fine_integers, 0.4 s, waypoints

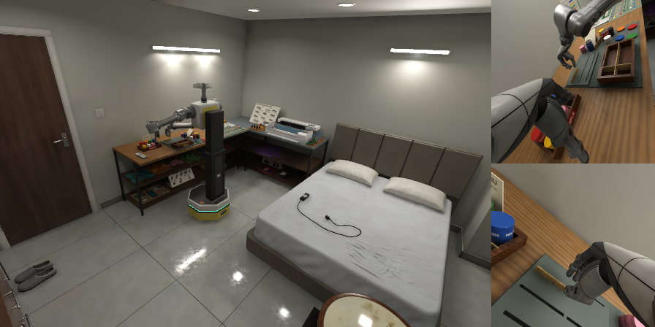R 695 71 93, -1 0 -100, 100 5 -1, 16, tips 16 35 134, 26 67 135, 7 67 135, -11 43 72. L 490 361 182, 0 0 -100, -69 72 0, 104, tips 9 10 133, 25 -112 135, 6 -113 135, -11 -113 131. Base. Camera -1954 1803 1179, 55 -72 -43, -78 -63 5
69532,7134,9304,-21549,-22761,71,1635,1596,3464,13388,2600,6712,13488,679,6726,13538,-1063,4304,7164,49036,36133,18222,11755,-29100,-8,10370,876,994,13308,2488,-11244,13485,649,-11258,13531,-1136,-11325,13128,0,0,0

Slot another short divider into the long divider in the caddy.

70211,7095,8928,-22220,-22210,-26,1634,1576,3526,13386,2602,6715,13486,699,6712,13522,-1064,4352,7144,49016,36071,18251,11758,-29109,1,10370,877,986,13311,2493,-11248,13484,651,-11251,13532,-1137,-11325,13128,0,-2,2
